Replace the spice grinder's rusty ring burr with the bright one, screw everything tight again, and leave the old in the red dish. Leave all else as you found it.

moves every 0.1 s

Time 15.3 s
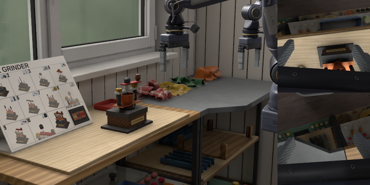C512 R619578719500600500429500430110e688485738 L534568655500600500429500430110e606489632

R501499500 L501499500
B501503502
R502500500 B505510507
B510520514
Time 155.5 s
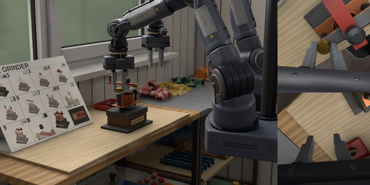C512 R519575710500600500409500459036e590486697 L482590661500600500599500516024e549498635

L501499500500555500500
L501499500500555500500
L501499500500555499500
L501499500500556499500
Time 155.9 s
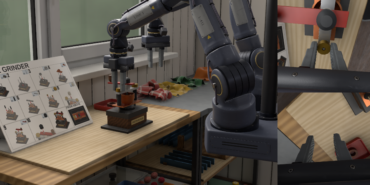C512 R519575710500600500409500459036e590486697 L482590661500600500578500437024e545496628

L501499500500555500500
L501499500500554500500
L501499500500554499500
L501499500500555499500
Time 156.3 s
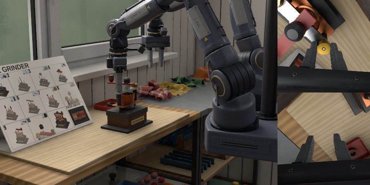C512 R519575710500600500409500459036e590486697 L482590661500600500505500400024e539495621

L501499500500554500500
L501499499500555500500
L501499499500555500500
L501499499500555500500
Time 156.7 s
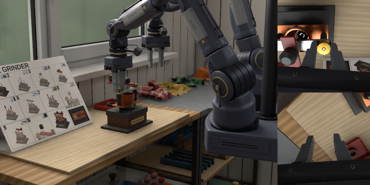C512 R519575710500600500409500459036e590486697 L482590661500600500429500429024e535495614

L501499499500555500500e492503491
L501499499500555500500
L501499499500556500500
L501499499500555500500
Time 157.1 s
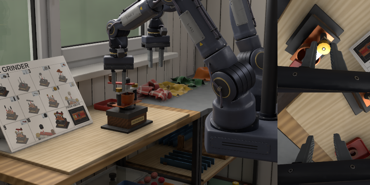C512 R519575710500600500409500459036e590486697 L482590661500600500400500506024e531496609

L501499499500554500500
L501499499500555500500
L501499499500555500500
L501499499500555500500
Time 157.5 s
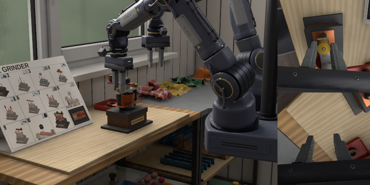C512 R519575710500600500409500459036e590486697 L482590661500600500437500578024e527498604

L501499499500555500500
L501499499500555500500
L501499499500556500500
L501499499500556500500
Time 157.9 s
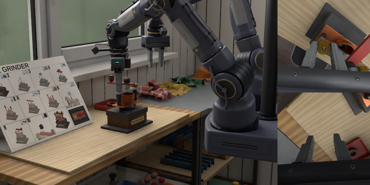C512 R519575710500600500409500459036e590486697 L482590661500600500516500599024e522501600

L501499499500555500500
L501499500500551500510e493505495
L501499500500531500509
L501499500500512501500
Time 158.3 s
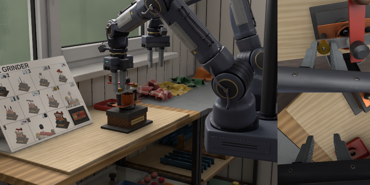C512 R519575710500600500409500459036e590486697 L482590661500600500575500567024e520503598

hold
hold
hold
hold
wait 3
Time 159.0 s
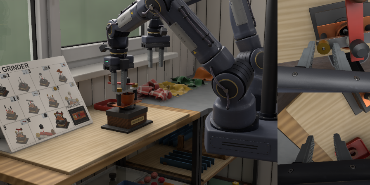C512 R519575710500600500409500459036e590486697 L482590661500600500576500565033e520503597

L501499499500477500500
L501499499500453500500
L501499500500445500500
L501499500500445500500
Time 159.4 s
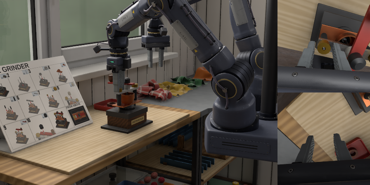C512 R519575710500600500409500459036e590486697 L482590661500600500530500595033e522501600

L501499500500445500500
L501499500500445500500
L501499500500444500500
L501499500500445500500
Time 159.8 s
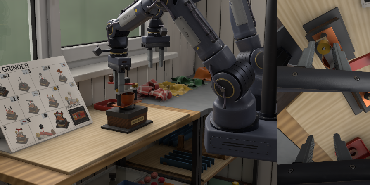C512 R519575710500600500409500459036e590486697 L482590661500600500449501586033e526499604

L500499499500445501500
L500499499500445501500
L501499500500444500500e511496513
L501500500500445500500
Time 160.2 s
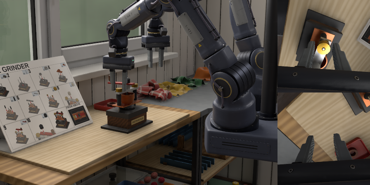C512 R519575710500600500409500459036e590486697 L482590661500600500402500520033e530497608

L501500500500445500500
L501499499500444500500
L501499499500445500500
L501499500500446500500
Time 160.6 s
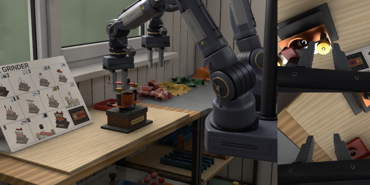C512 R519575710500600500409500459036e590486697 L482590661500600500419500441033e534495613

L501500500500445500500
L501499499500445500500
L501499499500445500500e512499516
L501500500500444500500
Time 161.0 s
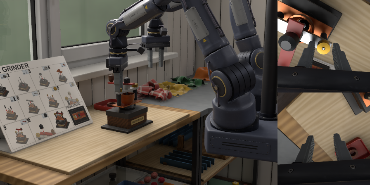C512 R519575710500600500409500459036e590486697 L482590661500600500490500400033e539495620

L501500500500445501500
L501499499500445501500
L501499499500445500500
L501500499500445500500
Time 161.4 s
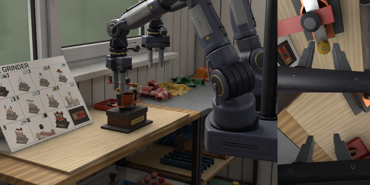C512 R519575710500600500409500459036e590486697 L482590661500600500568500426033e543495626

L501500500500445500500
L501499500501444500500
L501499499500446501500
L501499499500445500500e512509522
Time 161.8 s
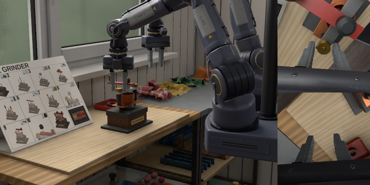C512 R519575710500600500409500459036e590486697 L482590661500600500600500501033e548497634

L501499500500445500500
L501500500500445500500
L501500499500446500500
L500499499500449501467
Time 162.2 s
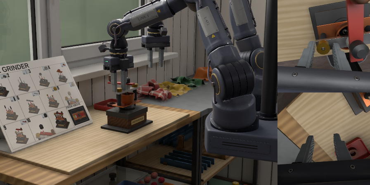C512 R519575710500600500409500459036e590486697 L482590661500600500567500575033e553502643

L501499499500467500500
L501500499500489500500
hold
hold
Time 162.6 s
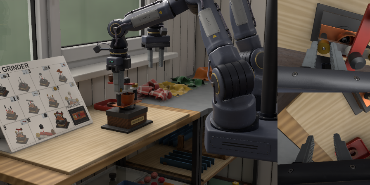C512 R519575710500600500409500459036e590486697 L482590661500600500542500591022e554503645

hold
hold
L501500500500523500500
L501500500500546500500
L501500500500554500500
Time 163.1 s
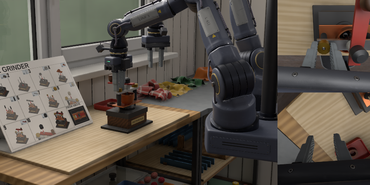C512 R519575710500600500409500459036e590486697 L482590661500600500569500572022e553501642

L501500500500556500500
L501500500500555500500
L501500500500555500500
L501500500500555500500
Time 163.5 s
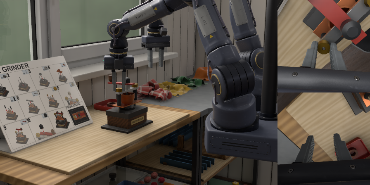C512 R519575710500600500409500459036e590486697 L482590660500600500600500496022e548497634

L501500500500555500500
L501500500500555499500e489497485
L501500500500555499500
L501500500500555499500
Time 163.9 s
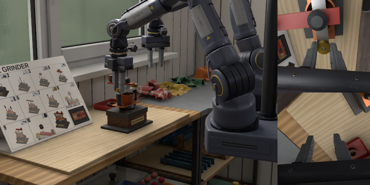C512 R519575710500600500409500459036e590486697 L482590661500600500564500423022e543495626

L501500500500554499500
L501500500500555500500
L501500500500556500500
L501500500500555500500
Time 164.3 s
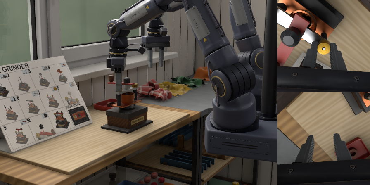C512 R519575710500600500409500459036e590486697 L482590661500600500486500401022e538495619

L501500499500555500500
L501499499500554499500
L501500499500555499500
L501499499500554500500e491502491
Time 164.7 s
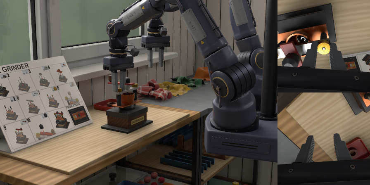C512 R519575710500600500409500459036e590486697 L482590661500600500417500444022e533495613

L501499499500555500500
L501499499500555500500
L501499499500555500500
L501499499500555500500
